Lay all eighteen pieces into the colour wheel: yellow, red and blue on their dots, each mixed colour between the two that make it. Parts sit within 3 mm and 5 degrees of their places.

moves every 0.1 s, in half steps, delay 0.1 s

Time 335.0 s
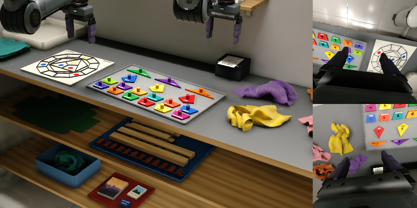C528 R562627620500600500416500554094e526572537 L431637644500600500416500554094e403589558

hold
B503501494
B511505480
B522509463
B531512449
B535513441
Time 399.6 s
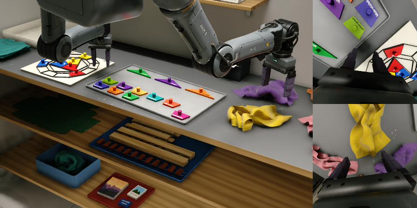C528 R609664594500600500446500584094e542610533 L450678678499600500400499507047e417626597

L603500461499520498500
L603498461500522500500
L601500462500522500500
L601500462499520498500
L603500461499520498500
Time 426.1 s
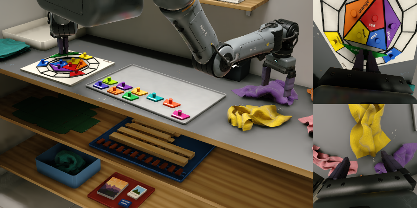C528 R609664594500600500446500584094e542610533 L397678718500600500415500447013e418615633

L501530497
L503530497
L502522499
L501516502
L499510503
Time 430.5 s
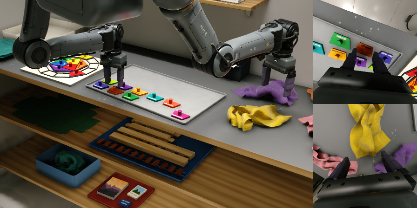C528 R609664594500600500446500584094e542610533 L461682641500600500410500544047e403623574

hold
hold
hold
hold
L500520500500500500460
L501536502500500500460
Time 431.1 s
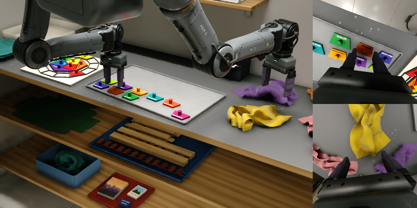C528 R609664594500600500446500584094e542610533 L461682641500600500410500544047e403623574

L500528500500500500460
L500512500
L498504501500500500468
hold
L501500502
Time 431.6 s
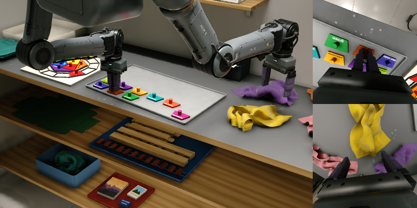C528 R609664594500600500446500584094e542610533 L461688641500600500410500544014e406623572

hold
hold
L500500500
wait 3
L500484500500502500500
L497468503500504500500
L491458516500512500500
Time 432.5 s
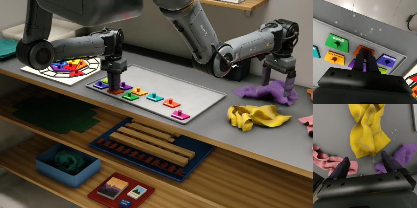C528 R609664594500600500446500584094e542610533 L461687642500600500410500544013e406623573

L487456531500520500500
L478462552500528500500
L469474568500534500500e529510525
L463488579500534500500
L459496587500534500500
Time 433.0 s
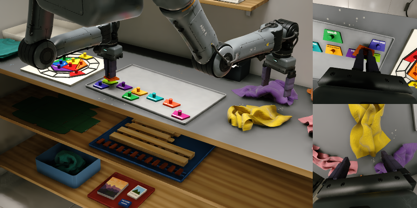C528 R609664594500600500446500584094e542610533 L456676653500600500422500562013e408624577

L458500590501536502500
L458500590503536501500
L456498591502536499500
L456500591500534500500
L458500590501534502500
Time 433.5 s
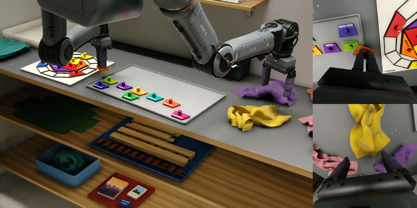C528 R609664594500600500446500584094e542610533 L445676677501600500447501585013e420627590

L459498587503534501500
L462500578502534499500
L468504565500532500500
L478510547501524502500
L487514531503516501500
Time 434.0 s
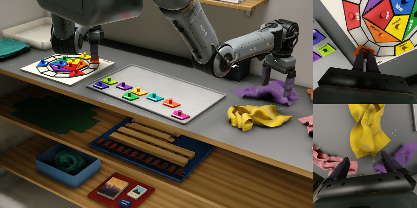C528 R609664594500600500446500584094e542610533 L434677701500600499479501598013e425624612

L494512513
hold
L500500500500500500500
hold
hold
L500514500
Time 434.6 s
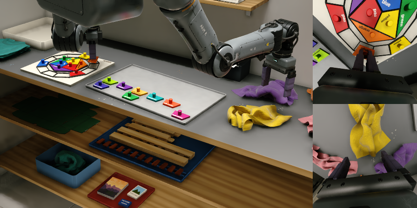C528 R609664594500600500446500584094e542609533 L432679703500600500484500599013e425624613

L500530500
L500530500
L500522500
L500516500
L500512500
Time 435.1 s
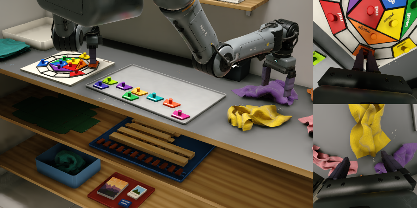C528 R609664594500600500446500584094e542609533 L432684703500600500484500599013e425624613

hold
hold
L500500500500500500534
hold
hold
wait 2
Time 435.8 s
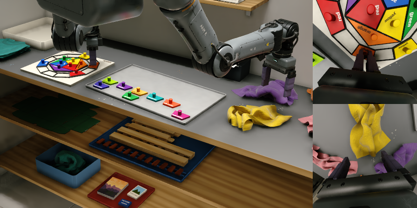C528 R609664594500600500446500584094e542609533 L432686703500600500484500599015e425624613

hold
hold
hold
L500498500
L502484499500502500500
L504470494500504500500
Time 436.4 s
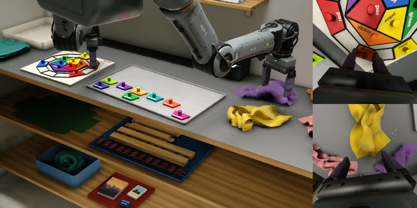C528 R609664594500600500446500584094e542609533 L432685703500600500484500599047e425624613

L511464485500512500500
L520466470500520500500
L536478449500528500500
L550494431498534501500
L560502418498536501500
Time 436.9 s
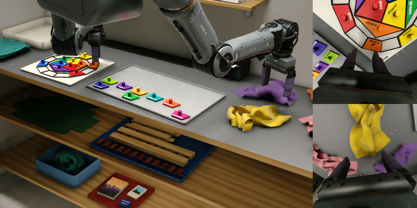C528 R609664594500600500446500584094e542609533 L440677693500600500506500600047e425626603

L563502415499536498500
L564500412499536498500
L564500412500536500500
L564500412500536500500
L563502415500536500500
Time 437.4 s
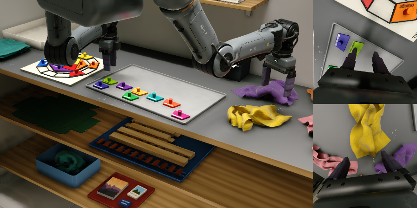C528 R609664594500600500446500584094e542609533 L458677668500600501540500592047e423626585

L558510423499534498500
L546518437497532499500
L534520454498524501500
L520520470500516500500
L509512486499508498500
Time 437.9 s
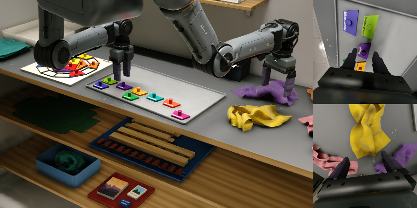C528 R609664594500600500446500584094e542609533 L469682653500600500562500578047e417626579

hold
hold
L501500502500500500500
hold
hold
L500518500500500500460
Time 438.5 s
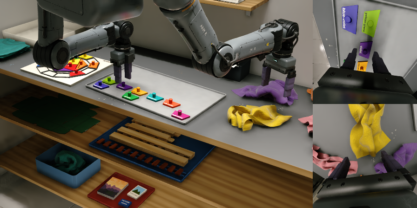C528 R609664594500600500446500584094e542609533 L470682652500600500563500578047e418625579

L500536500500500500460
L500530500500500500460
L500512500
hold
L500500500500500500466
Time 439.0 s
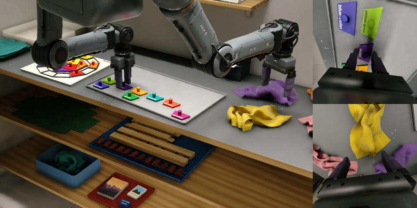C528 R609664594500600500446500584094e542609533 L470688652500600500563500578033e416626580

hold
hold
hold
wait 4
L500484500500498500500
L498468501500494500500
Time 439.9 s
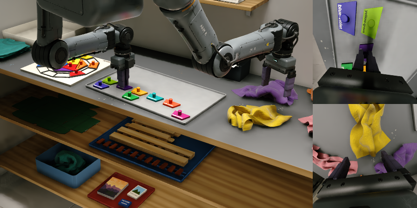C528 R609664594500600500446500584094e542609533 L470687652500600500563500578013e416626580

L494460502500486500500
L489458504500478500500
L479462506500470500500e495500493
L471472509501466502500e490500497
L468486511501464502500e492498497
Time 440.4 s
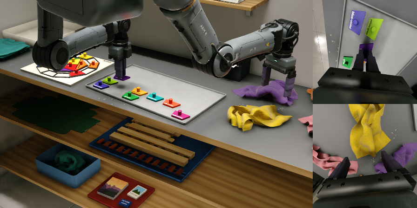C528 R609664594500600500446500584094e542610533 L466677653501600500546500589013e418625577

L467496513500462500500e494498496
L466500511500462500500
L466500511500462500500
L466500511500462500500
L467500513500462500500
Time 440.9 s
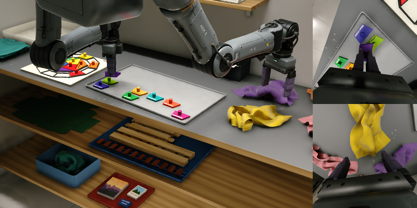C528 R609664594500600500446500584094e542610533 L456676657500600500508500600013e416625576

L466500511500462500500
L466500511500462500500
L464502512501462502500
L464500512501462502500
L464500512500464500500
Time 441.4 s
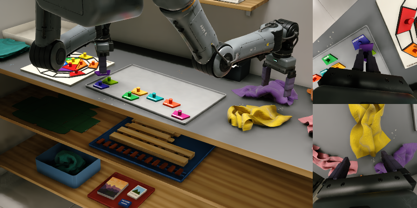C528 R609664594500600500446500584094e542610533 L447676660500600500475500597013e416625575

L466500511500464500500
L467500513500462500500
L465500514500462500500
L466500511500462500500
L466500511500462500500
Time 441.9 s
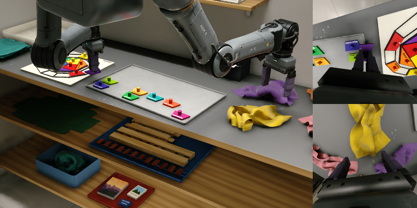C528 R609664594500600500446500584094e542610533 L438676663500600500442500582013e416625575

L467500513500462500500
L467500513501462502500
L466500511501462502500
L463500510500462500500
L466500511500464500500
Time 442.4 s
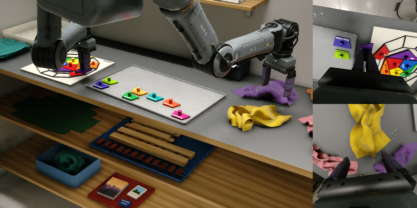C528 R609664594500600500446500584094e542610533 L427676667500600501415500552013e417625578

L467500513500464500500
L467500513500462500500
L466498511500462500500
L464500512498462501500
L464500512500462500500
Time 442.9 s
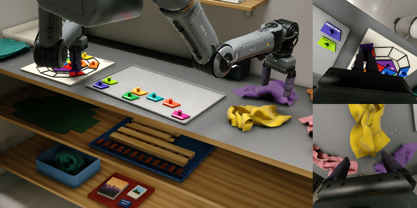C528 R609664594500600500446500584094e542610533 L418676670500600500402500518013e416626582

L466498511500462500500
L468500511500464500500
L467500513501464502500
L465500514501462502500
L464500512500462500500
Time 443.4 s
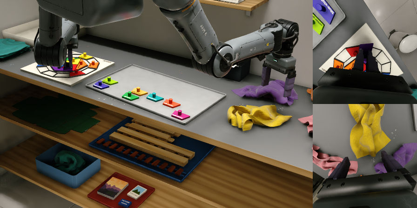C528 R609664594500600500446500584094e542610533 L409676674500600500401500486013e415626585

L466500511500462500500
L466500511500462500500
L466500511500462500500
L466500511500464500500
L466500511500464500500
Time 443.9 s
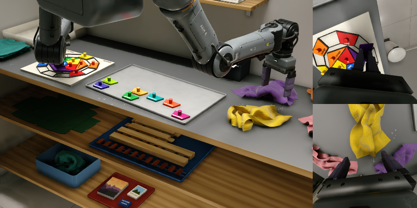C528 R609664594500600500446500584094e542610533 L399676677500600500413500451013e414626590

L464500512500462500500
L466500511500462500500
L470500512500464500500
L475504508500466500500
L481510506501474502500
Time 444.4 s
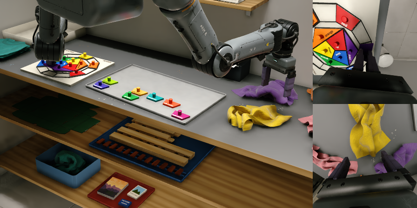C528 R609664594500600500446500584094e542610533 L390676680500600500435500424013e412626596

L489514504500484500500
L496510501500492500500
hold
hold
hold
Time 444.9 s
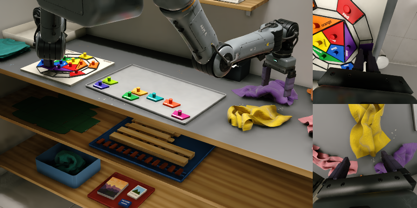C528 R609664594500600500446500584094e542610533 L388678680500600500444500417013e413626598

hold
L501516502
L501532502
L501532502
L500524500
L498516501
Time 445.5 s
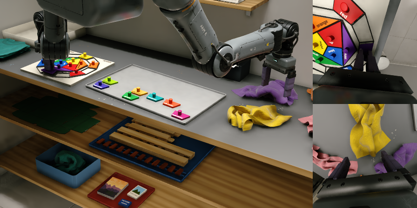C528 R609664594500600500446500584094e542610533 L388683681500600500444500417013e417626600

L500512500
hold
hold
L500502500500500500534
hold
hold
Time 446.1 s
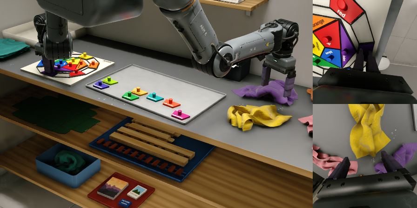C528 R609664594500600500446500584094e542610533 L388686681500600500444500417013e419626600

hold
hold
hold
L500496500
L502484499500502500500
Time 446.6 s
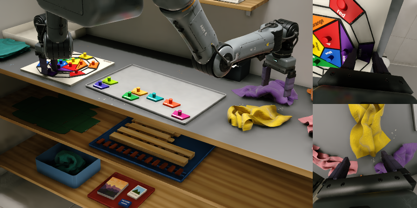C528 R609664594500600500446500584094e542610533 L388686681500600500444500417047e418626600

L504470499500504500500
L516464498500512500500
L533464496500520500500
L558478488500526500500
L579494482499532498500
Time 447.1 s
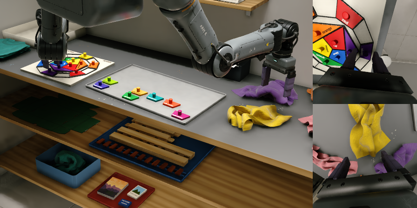C528 R609664594500600500446500584094e542610533 L393678680499600501435500424047e413626595

L592502476499534498500
L597502472500534500500
L597500468500534500500e488498470
L596500464500534500500e486496475
L595500462500534500500e490496474
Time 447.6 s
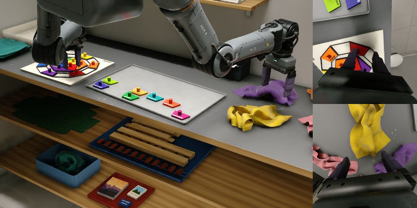C528 R609664594500600500446500584094e542609533 L419678672500600500414500449047e412626586

L593500457499534498500
L590500451499534498500
L588500450499534498500
L586500446500534500500
L585498443500536500500
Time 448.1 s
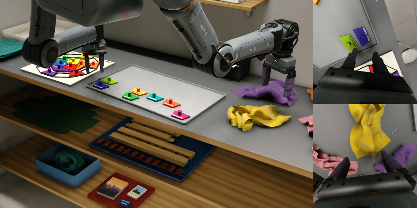C528 R609664594500600500446500584094e542609533 L442678661500600500403500477047e408625581

L581500438499534498500
L577500435499534498500
L576500431500534500500
L571500431500534500500
L563508436497532499500
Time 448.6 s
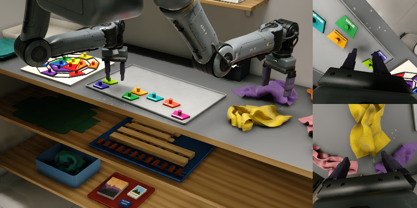C528 R609664594500600500446500584094e542609533 L466678641499600501401499513047e400623584

L553516444497530499500
L538520459499524498500
L523518476499516498500
L510510487500508500500
hold
